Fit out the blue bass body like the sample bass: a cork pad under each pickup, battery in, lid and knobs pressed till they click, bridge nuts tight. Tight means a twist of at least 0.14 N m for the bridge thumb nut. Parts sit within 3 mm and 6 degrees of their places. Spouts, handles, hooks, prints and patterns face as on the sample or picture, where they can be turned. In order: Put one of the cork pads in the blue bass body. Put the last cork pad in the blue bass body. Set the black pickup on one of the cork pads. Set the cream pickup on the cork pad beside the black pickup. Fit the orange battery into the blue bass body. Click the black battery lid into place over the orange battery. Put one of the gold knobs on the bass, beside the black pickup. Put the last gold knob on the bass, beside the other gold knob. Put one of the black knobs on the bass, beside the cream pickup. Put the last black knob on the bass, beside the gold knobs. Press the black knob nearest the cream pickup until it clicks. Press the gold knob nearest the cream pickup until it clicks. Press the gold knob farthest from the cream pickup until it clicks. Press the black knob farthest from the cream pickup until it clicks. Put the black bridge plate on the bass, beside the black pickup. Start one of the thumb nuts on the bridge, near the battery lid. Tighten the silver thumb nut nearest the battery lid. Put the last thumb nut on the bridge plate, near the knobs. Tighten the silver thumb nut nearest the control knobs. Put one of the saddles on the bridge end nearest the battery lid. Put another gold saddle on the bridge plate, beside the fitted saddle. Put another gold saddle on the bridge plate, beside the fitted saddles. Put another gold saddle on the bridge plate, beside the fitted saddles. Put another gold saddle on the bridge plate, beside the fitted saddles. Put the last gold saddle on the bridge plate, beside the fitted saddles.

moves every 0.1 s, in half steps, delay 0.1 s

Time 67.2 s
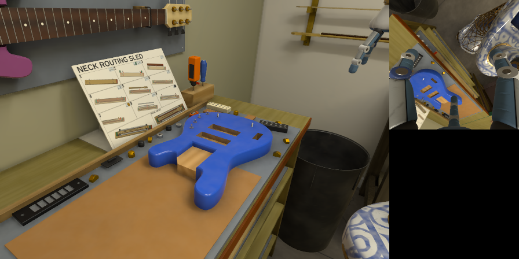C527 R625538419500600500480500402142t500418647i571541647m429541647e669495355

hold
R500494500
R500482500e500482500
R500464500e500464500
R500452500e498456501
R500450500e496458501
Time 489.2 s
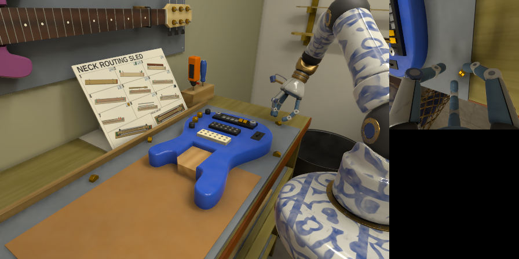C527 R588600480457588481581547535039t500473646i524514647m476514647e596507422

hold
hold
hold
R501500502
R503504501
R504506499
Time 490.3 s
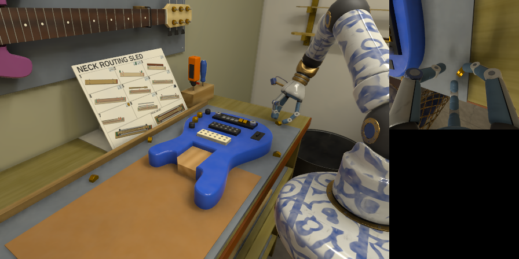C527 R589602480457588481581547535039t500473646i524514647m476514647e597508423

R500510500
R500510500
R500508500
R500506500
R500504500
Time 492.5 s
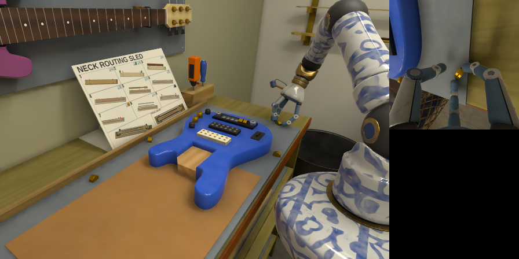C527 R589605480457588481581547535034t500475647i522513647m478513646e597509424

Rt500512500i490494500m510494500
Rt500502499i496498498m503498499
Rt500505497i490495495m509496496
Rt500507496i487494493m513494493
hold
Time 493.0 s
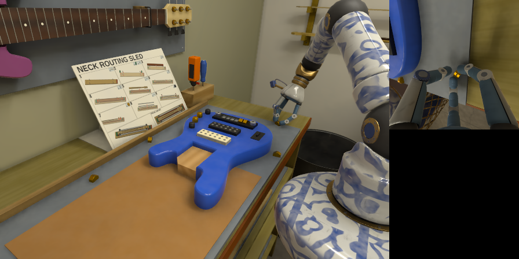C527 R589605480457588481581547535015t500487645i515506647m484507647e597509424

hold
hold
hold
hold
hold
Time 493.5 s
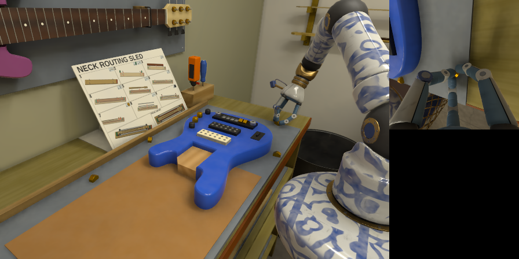C527 R589605480457588481581547535009t500494643i515503646m484505647e597510424

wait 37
R500496500
R500492500
R500486500500502500500
R500478500500504500500
R497466497501510497500
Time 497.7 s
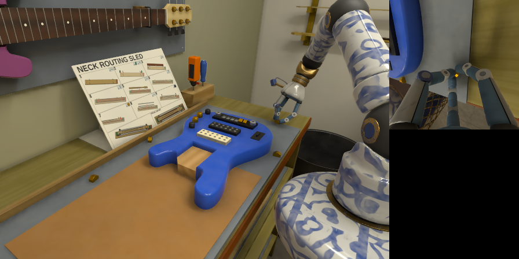C527 R589603480457588482582547534009t500494643i515502646m484505647e597509423

R492452496501520496500
R479438488500532494500
R462428482502542493500
R440432470502548495500
R423448462501554497500
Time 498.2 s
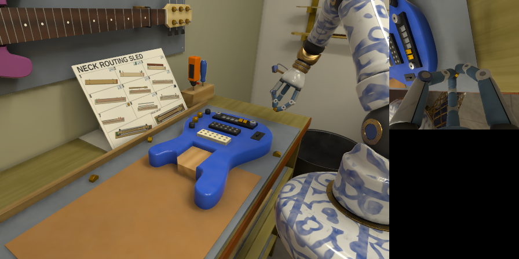C527 R584589478458590493589543514009t500494642i515502646m484505647e592495413

R410468458502558499500
R403484456503556501500
R405496455501552504500
R410502456502548506500
R418508461502540506500
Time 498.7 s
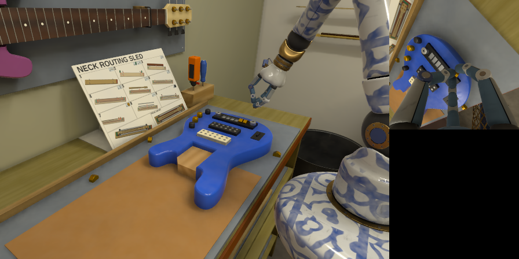C527 R560582468460590516585543469009t500494642i515502646m484505647e582479392

R433514469502530506500
R455516480501518504500
R475518490
R489518493
R497518499
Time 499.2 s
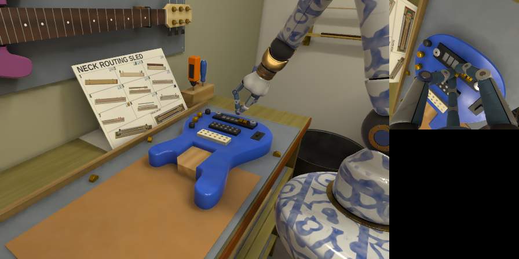C527 R544586461462588527573547450009t500494642i515502646m484505647e577476385

R500514500
R500508500
R500504500
hold
hold
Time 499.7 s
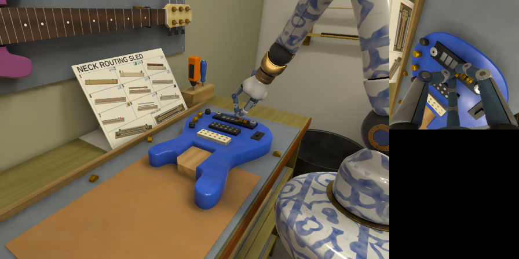C527 R544589461461588527573547451009t500494642i515502646m484505647e577477387

hold
R503502501496504512500
R503504501493508522500
R503504503492508524500
R501504502490508525500
R501504502491508527500
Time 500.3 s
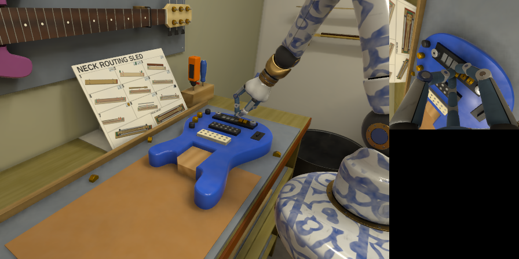C527 R544590461454585525566552446009t500494643i515502646m484505647e580478390

R503504503494508524500
R503504501497506514500
R500506500498502505500
R499508498
R502508499
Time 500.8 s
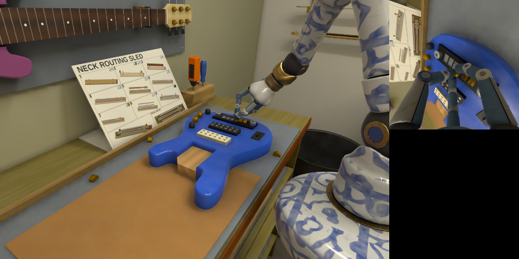C527 R544591462440576524552560439009t500494642i515502646m484505647e583481395

R504504499
R506502498
R506500500496498495500
R503498503494498489500
R499498504491498486500
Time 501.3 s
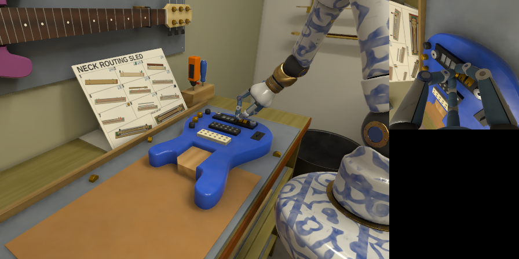C527 R545592461440577523553559439009t500494642i515502646m484505647e583481396

R499498504489498483500
R497500503489498476500
R493500505490498472500
R492500503492498471500
R494502502497498474500
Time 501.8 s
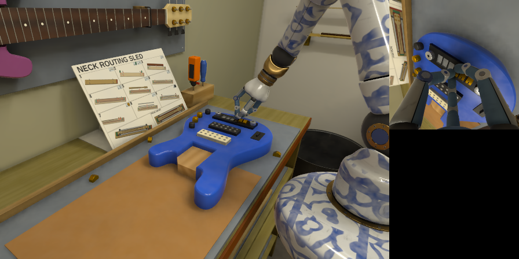C527 R544592462456589513564541435009t500494642i514501646m483504647e576482394

R496502499507500483500
R497502497515500495500
R498502494517500500500
R498502494518500502500
hold
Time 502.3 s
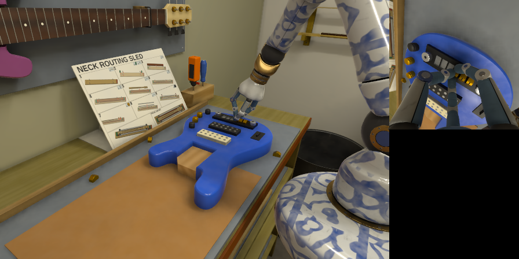C527 R544593462468593519569537438009t500494642i514501646m483504647e571481390

hold
R500502500
hold
hold
R500500500
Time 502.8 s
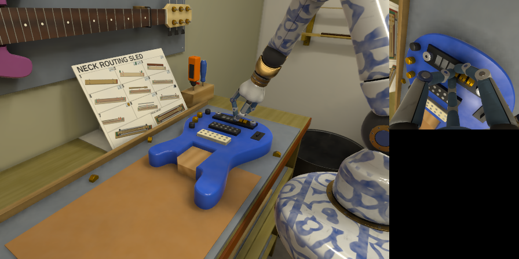C527 R543593461467591523569540440009t500494642i514501646m483504647e573480389

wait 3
R500500500502500499500
hold
hold
Rt500499500m512497494
Rt500493502i495504498m507500497
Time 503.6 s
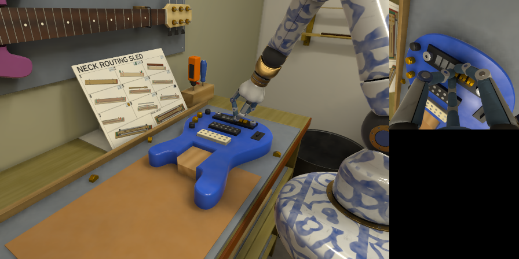C527 R543593461467591524569541440009t500494642i514501646m483504647e573480389

Rt500484504i504509500m498505499
Rt500481504i510510501m493508500
Ri510510501m492509501
Ri508508501
Ri507507501m496505501
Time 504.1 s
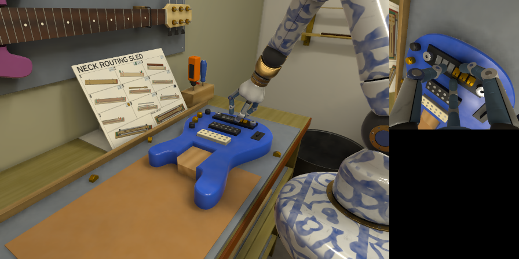C527 R543593461467591524569541440032t500474647i521510646m479510646e573480389

Ri505507501m497505501
Rm497505501
Ri505506502m497505501
R499500498
R499496498
R500492500m497503501
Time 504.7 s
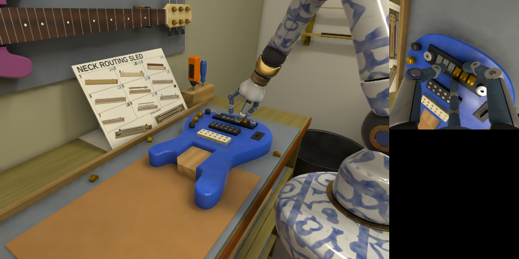C527 R543593461467591524569541440039t500473647i525514646m476515646e573479389

R496484499500498500500m499500501
R484478497500496500500i499499500m501498500
R461478491500490500500i497497500
R435482485500484500500i496496499m502498499
R411488477500478500500
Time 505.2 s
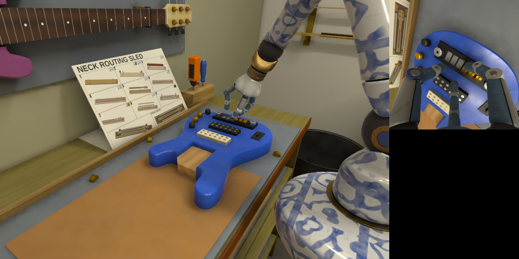C527 R537588460466591522572541444041t500473647i526516647m475515647e572478386

R394492472501474502500
R385496471501470502500
R381498471501468502500
R379500471501468504500
R381500471502468506500
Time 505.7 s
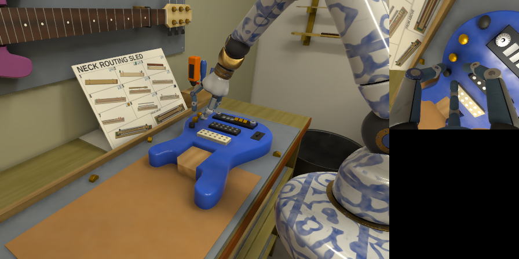C527 R507587452461591513584541465038t500473647i524514646m476514646e562481385

R381502471504468505500
R381506471505470507500
R387516470503474508500
R402526476502478506500
R423536481502484506500
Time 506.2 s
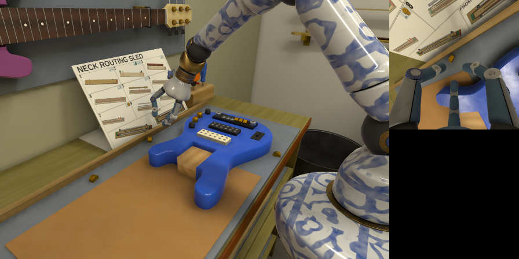C527 R478588445456589505589545488038t500473647i524514646m476514646e549490388

R449540489502490506500
R475536494
R491528499
R500522500500500500500
R502516499
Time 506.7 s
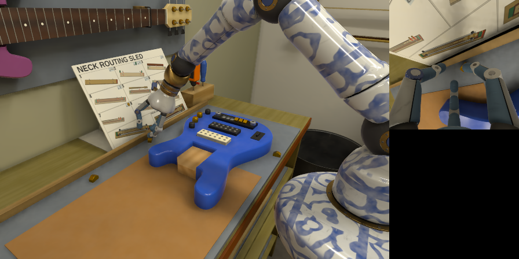C527 R465598442453588501588547496038t500473647i524514646m476514646e542499392

R500510500
R500506500
hold
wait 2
R501500502
R501502504
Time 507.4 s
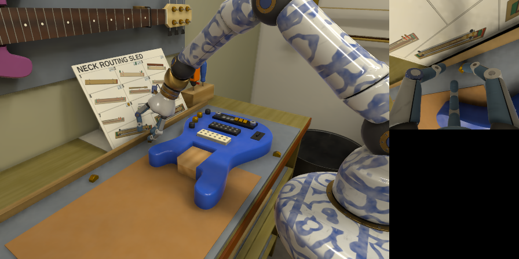C527 R465600442453588501588547496038t500473647i524514646m476514646e542500392

R500502506
R498502507
R498504507
R498502507
R498502507
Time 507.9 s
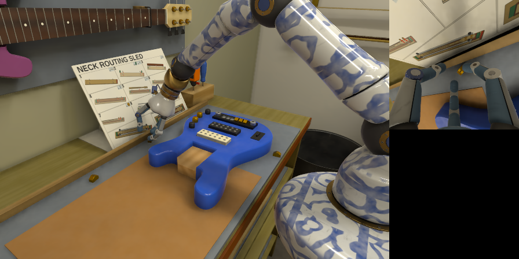C527 R465601443453588501588547496038t500473647i524514646m476514646e541501393

R499506504
R500510500
R502510499
R502510499
R500510500
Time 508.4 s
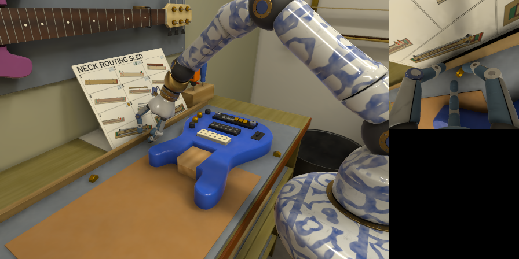C527 R465603444453588501588547496038t500473647i524514646m476514646e541503394

R500508500
R500506500
hold
R500504500
hold
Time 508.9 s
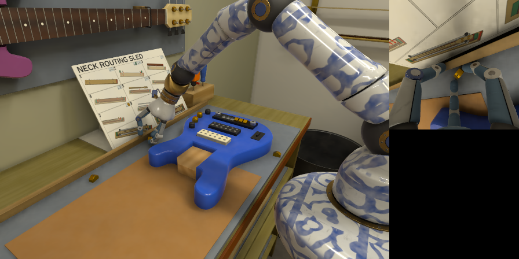C527 R465605444453588501588547496038t500473647i524514646m476514646e540504395

R500504500
hold
R500500500
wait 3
Rm500500501
hold
hold
R500498500
R500494500
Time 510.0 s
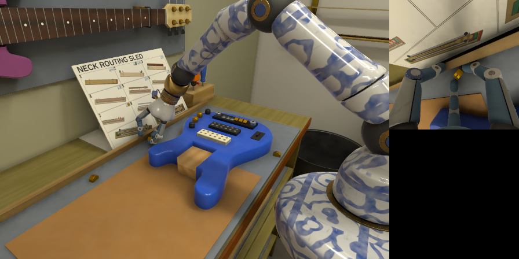C527 R465606444453588501588547496038t500473647i523513646m477513647e540504395

hold
hold
hold
Rt500505500i497498501m505497500
Rt500511500i492495501m510494500
Rt500513499i490494500m512493499
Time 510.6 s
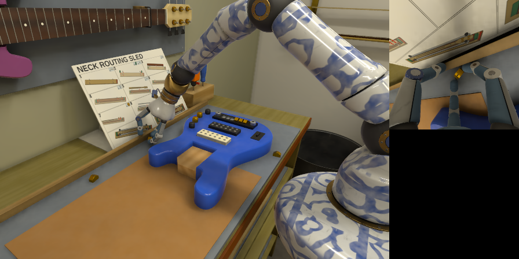C527 R465605444453588501588547496038t500473647i523513646m476514647e540504395

Rt500511499i488493499m511494499
Rt500503498i496498497m505498497
Rt500506497i491496495m509496495
Rt500507496i490495494m511495494
R500500500502500499500t500508497i488495495m512495494
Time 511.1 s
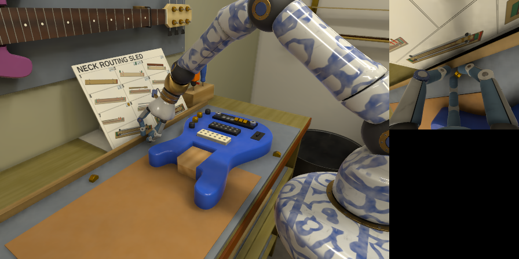C527 R465605444453588501588547496017t500484646i516508647m485507647e540503395

Rt500508497i488494494m513496494
R500496500
R503488501
R501478502t500502499
R504466501500504500500i487495494
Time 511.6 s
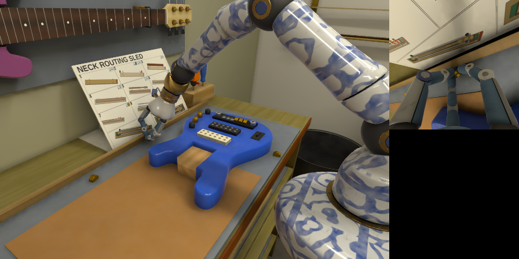C527 R465604444453588502588547497011t500492643i516507647m486502646e541503394

R513450502500508500500
R514456503500508500500
hold
hold
hold
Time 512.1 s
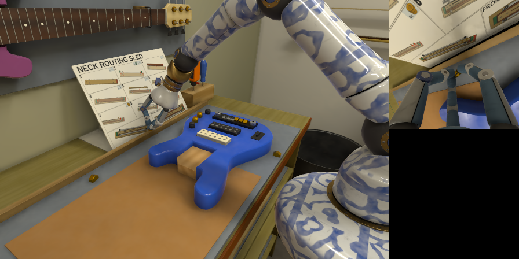C527 R467595445453588504588547493010t500493643i517506647m486502646e543497391

hold
R492520496498496501500
R488534496498492501500
R500504500500500500500
R522456507499510498500
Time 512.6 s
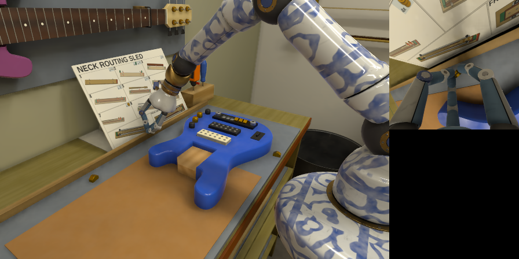C527 R466599444453588502588547495010t500493643i517506647m486502646e542500393

R554436515499516498500
R583444523499520498500
R603460531499524498500
R614476533499526498500
R618488534499528498500
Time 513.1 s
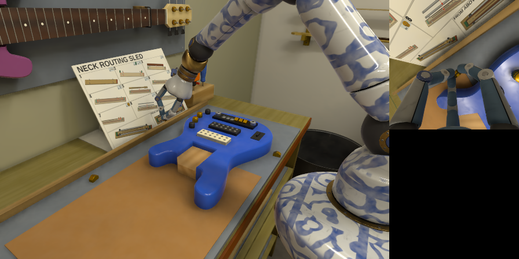C527 R482587449455589509587546481010t500493643i517506647m486502646e551489387

R619496536501528497500
R621500535502528499500
R618500534500526500500
R616500533500524500500
R607502532500520500500
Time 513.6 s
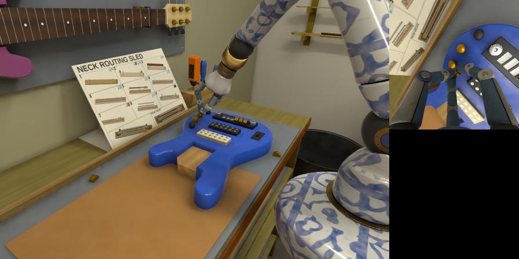C527 R511585458458589520580547462010t500493643i517506647m486502646e565480386

R590504525500514500500
R571506521500510500500
R548508515
R531508508
R514512503
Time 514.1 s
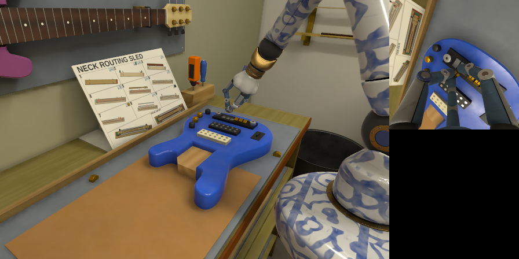C527 R537586465460588526573547450010t500493643i517506647m486502646e574479388

R504514501
R500512500
R498506501
R500502500
R500500500
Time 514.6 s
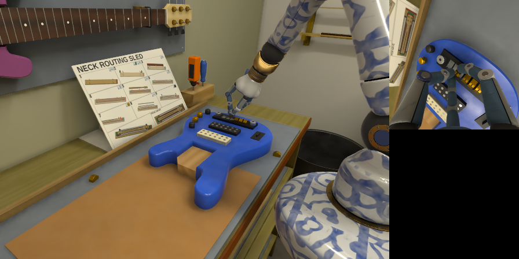C527 R539589466461588526573547450010t500493643i517506647m486502646e574480390

hold
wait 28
R502502495501494508500
R504504492502488518500
R506502494502484523500
R504502494502484523500
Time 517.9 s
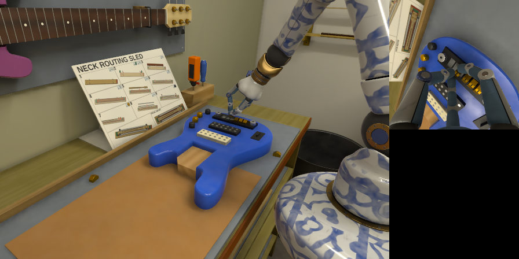C527 R539590465452584525571554455010t500493643i517506647m486502646e577480392

R504504494502486523500
R504504494501486521500
R503504497500490513500
R501506497
R499506498501500502500
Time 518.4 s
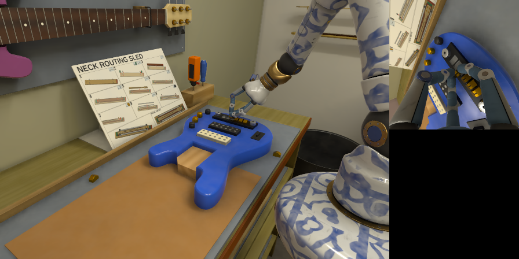C527 R539590463437575520567565464010t500493643i517506647m486502646e584482398

R502506499
R506504498
R506502498499500498500
R504500501496500495500
R503500503495498491500
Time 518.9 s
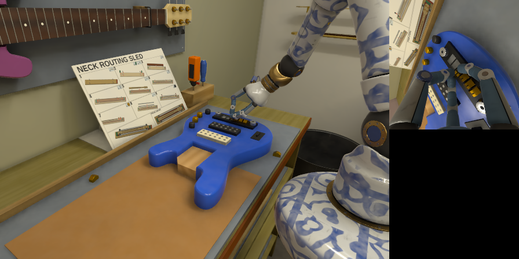C527 R540592463437575520566566464010t500493643i517506647m486502646e585483399

R501500504491498486500
R499498504489498481500i487496494
R495500504489498474500
R492500503490498472500
R492500501492498471500
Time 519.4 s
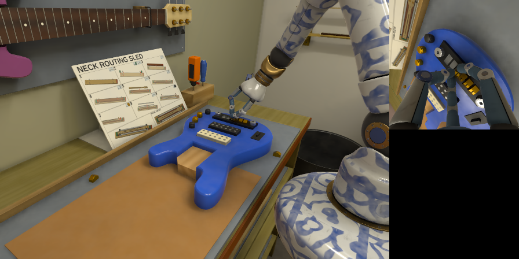C527 R540592464451586511577549460010t500493643i517505646m486502646e579483398

R492502501497498474500
R494502500505500485500
R497502497513500495500
R498502494519500500500
R497504492518500502500
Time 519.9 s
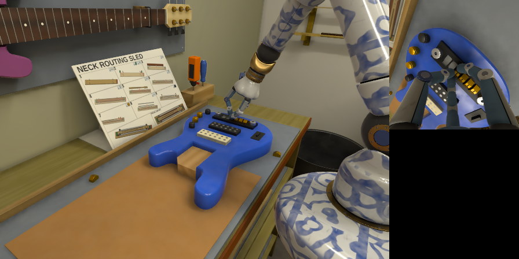C527 R539593463464592514584538462010t500493643i517506646m486501645e572483395

R498502494511500502500
hold
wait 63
Rt500499500i488497494m509499496
Rt500493502i493500497m503502498
Rt500485503i502505499m494507500
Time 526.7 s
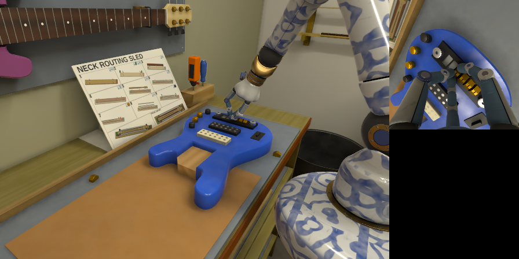C527 R539593463463591521584542465010t500492643i517506647m487501645e573481392

Rt500483503i505507500m490510501
Ri506508500m489511502
Ri506507501m494507502
Ri505505501m496506502
Ri504504501m497506502
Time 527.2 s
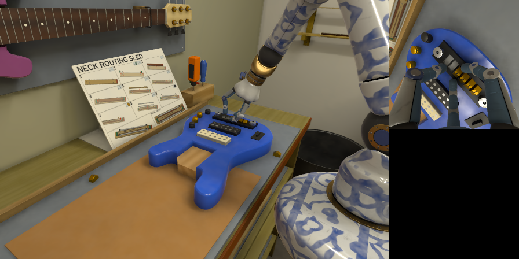C527 R539593463463591520584542465033t500474646i522513646m479510645e573481392

Rm496506502
Rm496507502
R501500502i502503501
R501496502i502503502m495507503
R502492499m496507502
R502488499i499499500m496506502
R501486497501496497500i497497499
